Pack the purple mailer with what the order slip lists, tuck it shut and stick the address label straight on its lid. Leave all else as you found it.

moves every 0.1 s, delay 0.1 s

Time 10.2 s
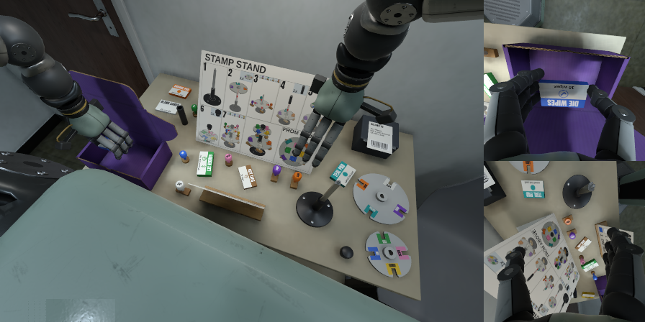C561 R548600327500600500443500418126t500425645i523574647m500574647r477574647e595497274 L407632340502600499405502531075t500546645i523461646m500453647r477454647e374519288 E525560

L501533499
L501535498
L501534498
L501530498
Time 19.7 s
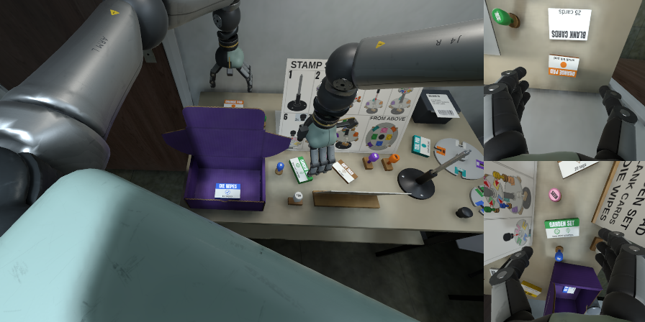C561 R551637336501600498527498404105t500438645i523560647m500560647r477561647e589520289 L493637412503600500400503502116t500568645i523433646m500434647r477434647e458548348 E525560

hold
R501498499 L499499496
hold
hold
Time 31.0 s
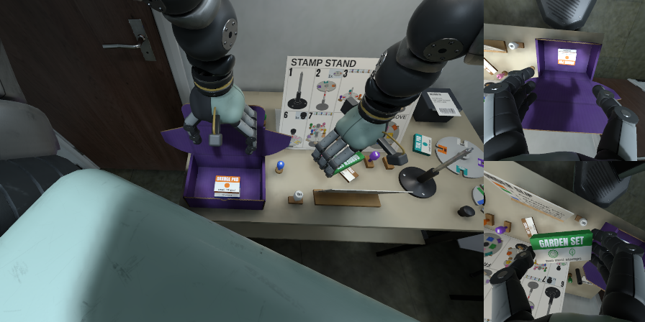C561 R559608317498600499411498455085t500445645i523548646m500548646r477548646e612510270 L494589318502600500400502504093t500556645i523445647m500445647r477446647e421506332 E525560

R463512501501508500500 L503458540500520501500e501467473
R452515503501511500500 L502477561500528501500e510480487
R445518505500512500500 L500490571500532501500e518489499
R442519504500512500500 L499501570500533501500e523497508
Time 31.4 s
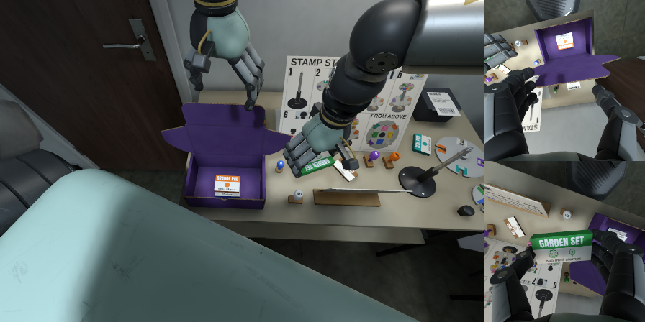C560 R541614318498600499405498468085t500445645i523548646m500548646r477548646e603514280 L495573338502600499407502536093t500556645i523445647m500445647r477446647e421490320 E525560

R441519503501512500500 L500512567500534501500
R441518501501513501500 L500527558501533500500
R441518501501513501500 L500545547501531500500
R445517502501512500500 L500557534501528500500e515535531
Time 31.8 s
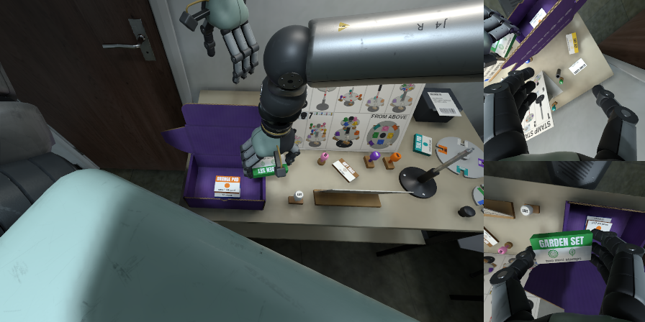C561 R515622319498600499401498487085t500445645i523548646m500548646r477548646e583522292 L494581365501600498435502576093t500556645i523445647m500445647r477446647e431491325 E525560

R450516502501511500500 L500564526501525500500e510546533
R459513501500509501500 L500567522501524500500e508550531
R472509500500506501500 L501566520501523500500e509551527
R484505499501503501500 L502564519500522500500e510551523
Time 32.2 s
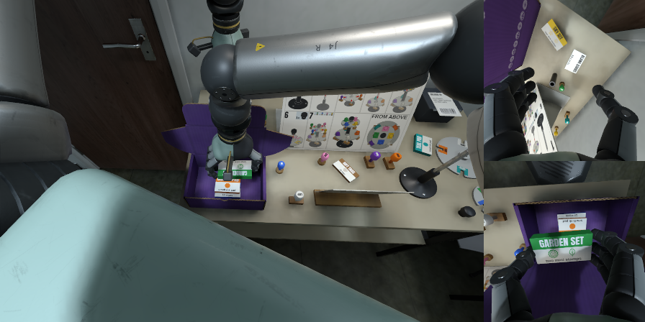C561 R495629320498600499400498502085t500445645i523548646m500548646r477548646e563530297 L494608378500600498467502594093t500556645i523445647m500445647r477446647e436508337 E525560

R494501499 L501559518500520500500e512548518
L501549514501517500500e511538512
L500536509501513500500e508530508
L500520505501508499500e505521505
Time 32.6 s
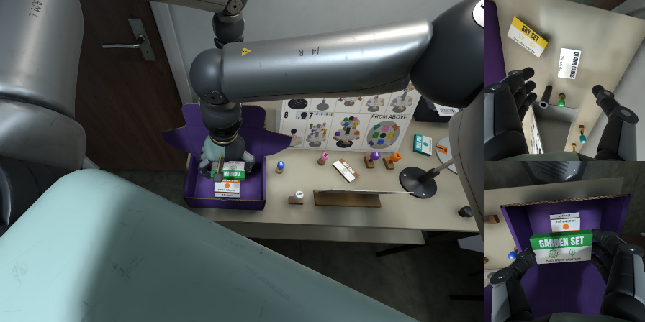C561 R492630320498600500400498503085t500445645i523548646m500548646r477548646e559531297 L494631386499600498494502600093t500556645i523445647m500445647r477446647e441527345 E525560

L500509501e503509502
Le503503501
hold
hold
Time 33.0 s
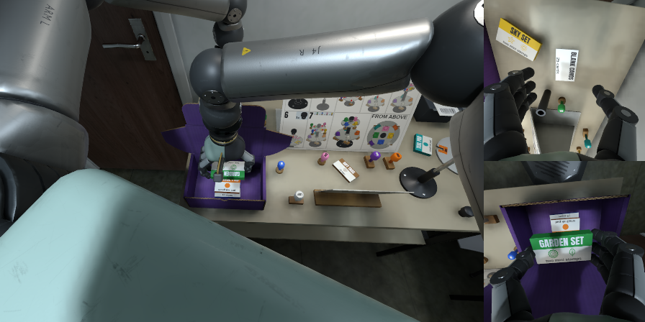C561 R492630320498600500400498503085t500445645i523548646m500548646r477548646e559531297 L494635387500600498499502600093t500556645i523445647m500445647r477446647e442531346 E525560

hold
hold
R501500498
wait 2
R501499499
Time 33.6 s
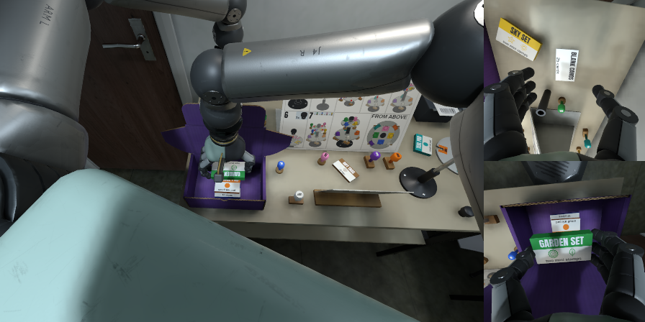C561 R492630320498600500400498503085t500445645i523548646m500548646r477548646e559531297 L494635387500600499499501600093t500556645i523445647m500445647r477446647e441532346 E525560

hold
R501501499 L501500498t500498500i500501500m500501500r500502500
R500509499 L501509498t500495500i500504500m500505500r500505500
R499519499 L502519498t500491500i500508500m500508500r500509500
R499529500 L502529499499499500500t500490500i500511500m500511500r500505500
R499535501500501500500e489519502 L502533499i500504500m500505500r500505500
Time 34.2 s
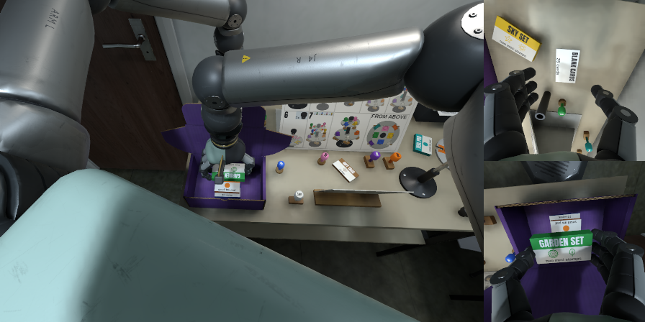C561 R492635320498600500400498503085t500445645i523548646m500548646r477548646e558534298 L494639387500600498499502600086t500553645i523449647m500449647r477450646e442534347 E525560

R499534500e490520502 L501534498i500504500m500505500r500505500e508527502
R499528499 L501530498t500504500i500501500m500501500r500502500e505527503
R500522498 L500524498t500501500i500504500m500503500r500504500
R501515498e499515500 L500517498t500502500i500502500m500501500r500502500
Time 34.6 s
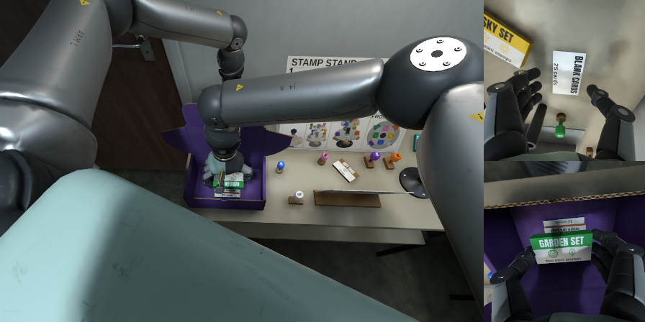C561 R491649320498600500400498504085t500445645i523548646m500548646r477548646e555543298 L495654387500600497498503600073t500547645i523455647m500456647r477455646e445545348 E525560

R501507498e500512501 L501512499t500497500m500501500
L501509499i500501500m500501500r500501500e504509499
L500505498t500493500i500503500m500504500r500503500
Lt500489500i500506500m500506500r500506500
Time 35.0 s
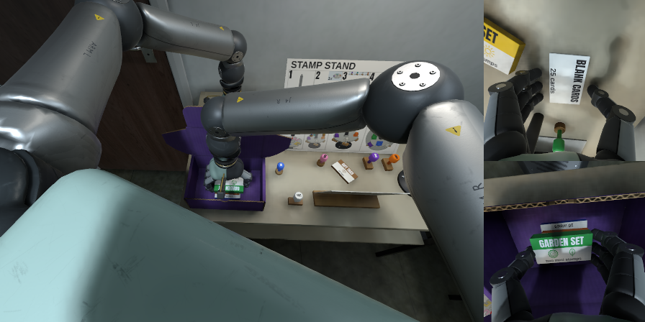C561 R491655321498600500400498504085t500445645i523548646m500548646r477548646e555548299 L494661388500600499497501600073t500547645i523457647m500457647r477457646e447549348 E525560

Lt500492500i500504500m500504500r500503500
R501500500 Li500503500m500503500
Rt500509500i500495500m500495500r500495500 Lt500493500i500503500m500504500r500503500
Rt500503500i500498500m500498500r500498500 L500503496t500490499i500505500m500506500r500505500
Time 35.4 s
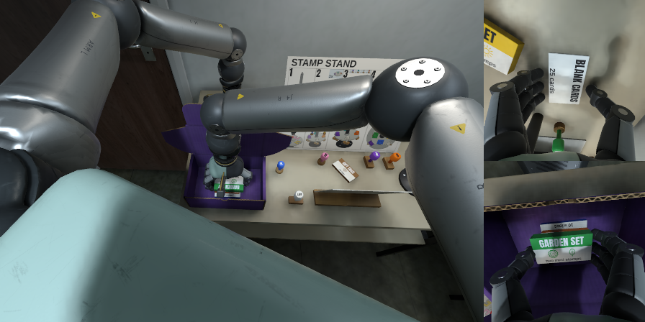C561 R491654321498600500400498504085t500445645i523548646m500548646r477548646e555548299 L495660388500600499498501600068t500545645i523460647m500459647r477460646e446549348 E525560

R500498500t500499500i500501500m500501500r500501500 L500501496t500489499
Lt500489499i500506500m500506500r500506500
R501496499i500501500m500501500r500501500 L500501498500500500500t500490499i500506499m500507499r500506499
R501489498t500499500i500501500m500501500r500501500 Lt500491499i500507499m500507499r500507499
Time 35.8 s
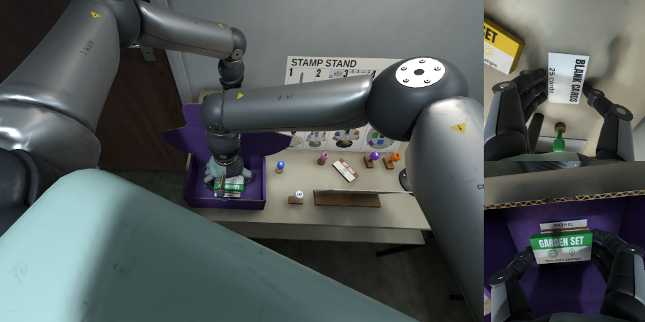C561 R491654321498600500400498504088t500443645i523549646m500549646r477549646e555548299 L495660388500600498498502600057t500538644i523464647m500464647r477464646e446548348 E525560

R501479498t500497500i500503500m500503500r500504500 Lt500491499i500507499m500507499r500507499
R501466498t500494500i500507500m500507500r500508500e503477499
R503456498t500495500i500508500m500508500r500508500 L499499498t500491499r500506500
R506449498500499499500t500498500 L499490498
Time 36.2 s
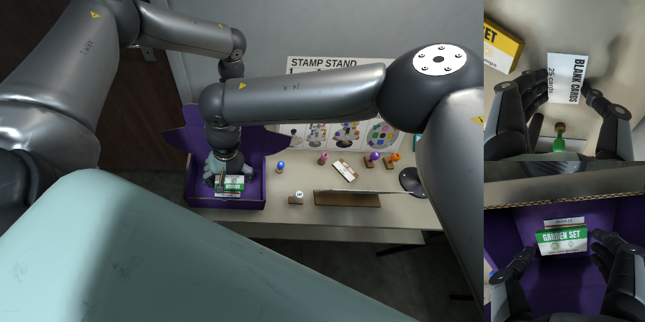C561 R491645321498600500400498504093t500441645i523552646m500552646r477553646e557542299 L495660388500600499498501600052t500536644i523467646m500466646r477466646e446548348 E525560

R511448496500498500500t500501500m500503500e514465494 L500477498
R524451492500496500500e524457490 L499461498500498500500
R539456489500493500500e536458486 L495451497500495500500
R547461487500491500500e543462482 L483451493500488501500
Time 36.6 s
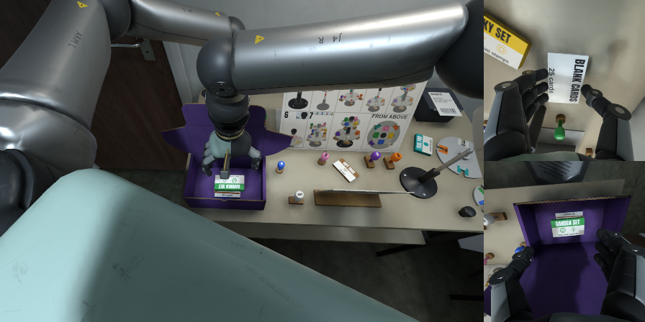C561 R497623319498600501400498501100t500440645i523558646m500558646r477558646e565525295 L494651387500600499497501600052t500536644i523467646m500467646r477467647e443543347 E525560

R551464487499490499500e543463477 L470458489500480501500
R554469490499489499500e543468474 L461470488500474500500
R557474494499487499500e546476472 L457481487499472500500
R560482498499486499500e544485472 L458487487499472500500
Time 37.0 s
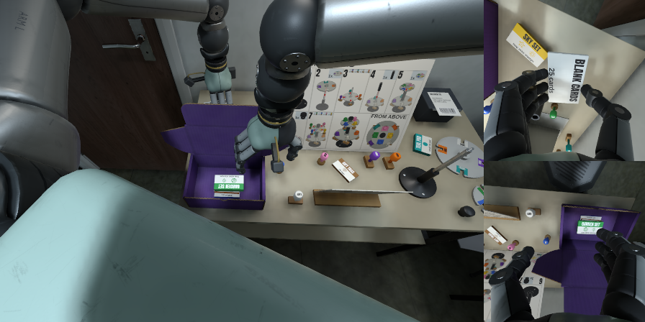C561 R519608315498600500401499486100t500440645i523558646m500558646r477558646e584509286 L482633384501600499470501595052t500536645i523467646m500467646r477467647e427535344 E525560

R563488502500485499500e541490472 L460488487500472500500
R564492504500484499500e537493472 L461488487500473501500
R564493504499483499500 L460487487500473501500e468495481
R559494503499484499500 L466489489500477500500e474496483
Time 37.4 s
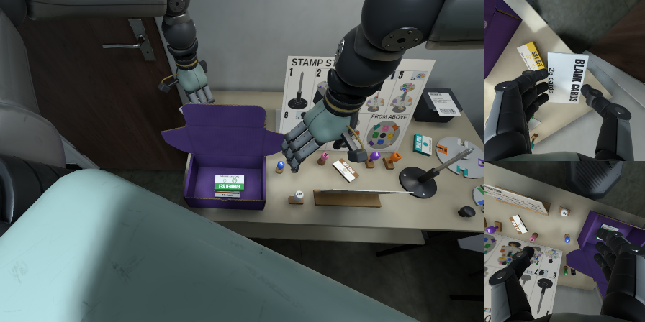C561 R546602316499600500407499464100t500440645i523558646m500558646r477558646e603503273 L464628378501600499433502575052t500536645i523467646m500467646r477467647e409535336 E525560

R552494503500486499500 L474492491500483500500e481500487
R539495503500490499500 L486496494500490501500e492500494
R527497502500493499500
R515498501
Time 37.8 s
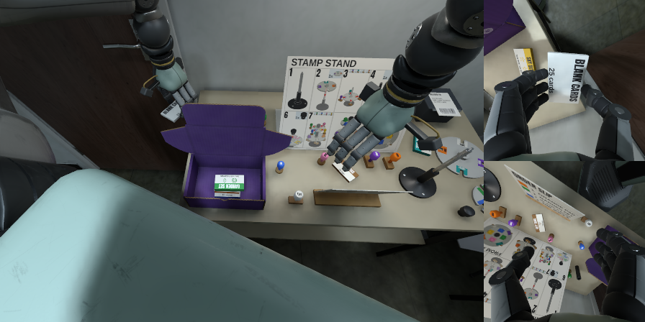C561 R568599318500600500416499445100t500440645i523558646m500558646r477558646e613502263 L453625375502600499416502554052t500536645i523467646m500467646r477467647e399534330 E525560

R505499499
hold
hold
hold
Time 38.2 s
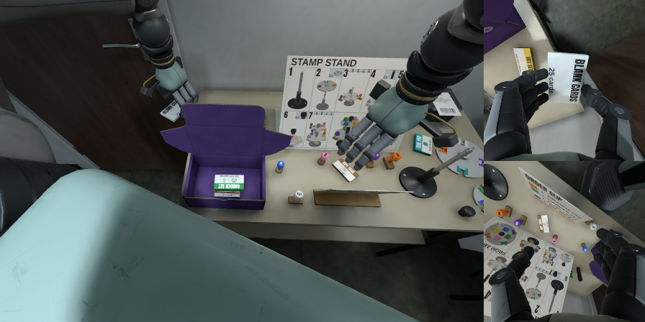C561 R572599319500600500418500443100t500440645i523558646m500558646r477558646e614502262 L453625375501600499416502554052t500536645i523467646m500467646r477467647e399534329 E525560

B499500501
L501499499 B495499509
B486499523
B475498539
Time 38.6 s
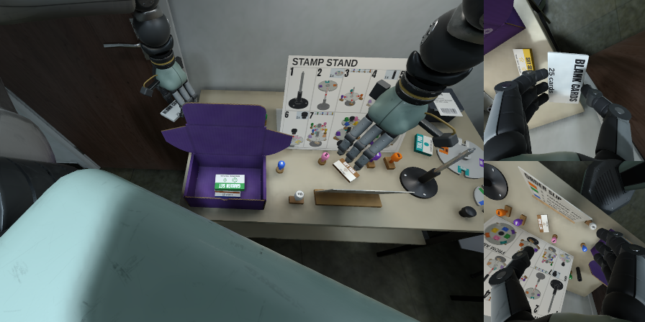C561 R572599319500600500418500443100t500440645i523558646m500558646r477558646e614502261 L453625375501600499416501554052t500536645i523467646m500467646r477467647e399534329 E525560

L497497496500500499500 B466497552
L497497495 B460495562
B456495568
B457495567
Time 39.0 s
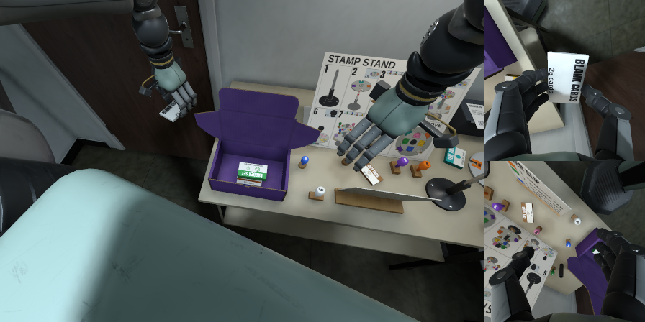C561 R571598318500600500418500443100t500440645i523558646m500558646r477558646e614501260 L453625374501600498416502554052t500536645i523467646m500467646r477467647e399534328 E525560

B460495563
L503500501 B465496556
B473497544
B482498529
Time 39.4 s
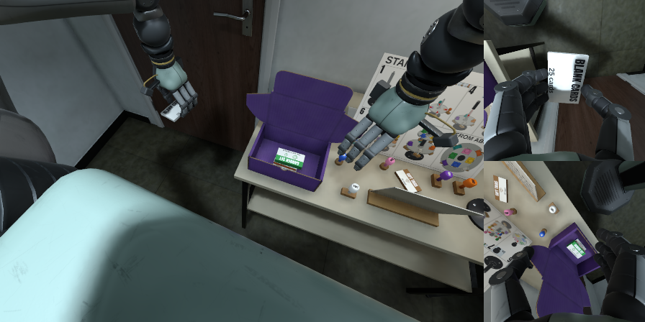C560 R572599319500600500418500443100t500440645i523558646m500558646r477558646e615502262 L453625375502600498416502554052t500536645i523467646m500467646r477467647e400534330 E525560

B492499514
hold
hold
hold
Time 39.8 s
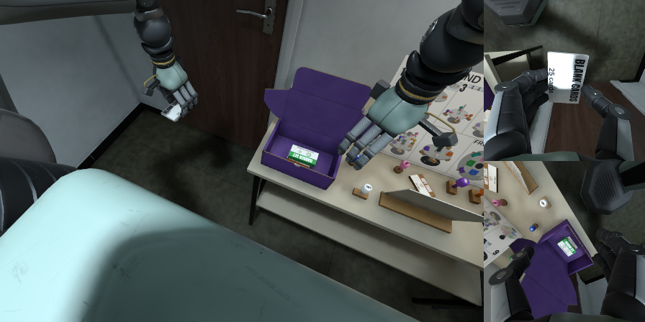C560 R572599320501600500418500443100t500440645i523558646m500558646r477558646e615502263 L454625376502600498416502554052t500536645i523467646m500467646r477467647e401534331 E525560

hold
hold
hold
hold
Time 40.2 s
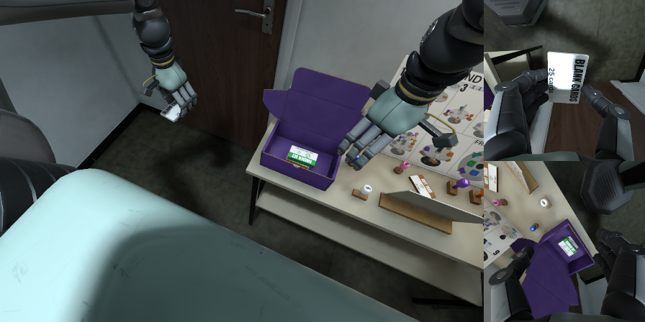C561 R572599319500600500418500443100t500440645i523558646m500558646r477558646e614502262 L453625375502600498416502554052t500536645i523467646m500467646r477467647e399534329 E525560

hold
hold
R508499500500497500500t500503500i500498500m500498500r500498500 L510499496
R517499502500494500500t500506500i500495500m500495500r500495500 L521499492500499500500
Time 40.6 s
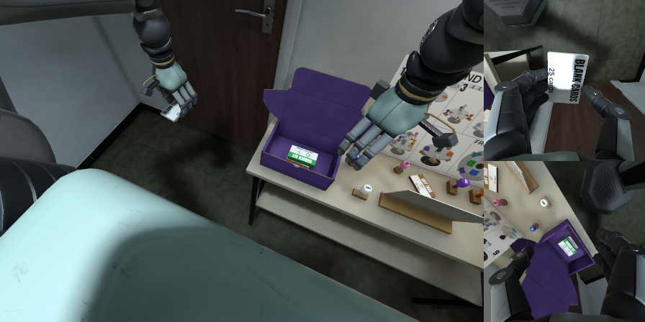C561 R572599319500600500418500443100t500440645i523558646m500558646r477558646e614502262 L453625375501600498416502554052t500536645i523467646m500467646r477467647e399534329 E525560

R529500506500491500500t500510500i500491500m500491500r500491500 L535500488
R538500509500488500500t500511500i500489500m500489500r500489500 L547501486501498500500
R546500512500485501500i500488500m500488500r500488500 L556502484e536495520
R550500513500483501500t500506500i500488500m500488500r500488500 L560502482500498500500e544494521
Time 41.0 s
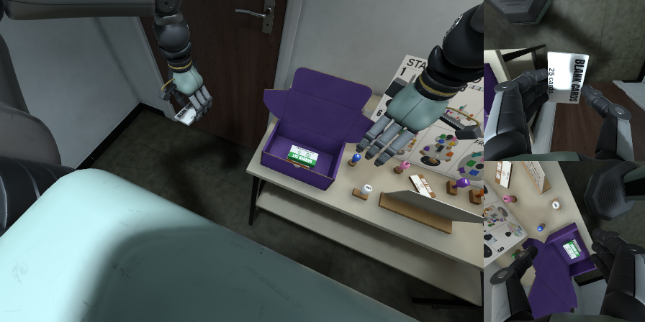C561 R583599322500600500426500432084t500448645i523550646m500550646r477550646e617502259 L467626371501600499415502552052t500536645i523467646m500467646r477467647e408533335 E525560

R547500512501484500500t500505500i500488500m500488500r500488500 L561503481500497499500e546496519
R541499510501486499500t500506500i500488500m500488500r500488500 L561503480500497499500
R530499507500489499500t500507500i500489500m500489500r500489500 L560502481
R521499505500492500500t500509500i500495500m500495500r500495500e502507505 L562502481500498499500
